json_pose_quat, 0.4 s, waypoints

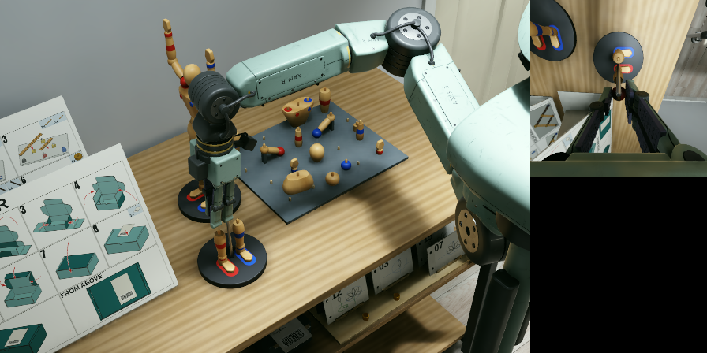R 628 281 159, -1 10 -100, -100 -6 0, 21. Base. Camera -206 700 1058, 63 -40 -66, -57 -82 -5
{"arm": {"position": [0.628, 0.281, 0.159], "rotation": [0.033, -0.727, 0.685, 0.037], "gripper": 0.021}, "base": [0.000, 0.000, 0.000]}

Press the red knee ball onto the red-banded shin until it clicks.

{"arm": {"position": [0.630, 0.280, 0.152], "rotation": [0.034, -0.725, 0.687, 0.032], "gripper": 0.000}}
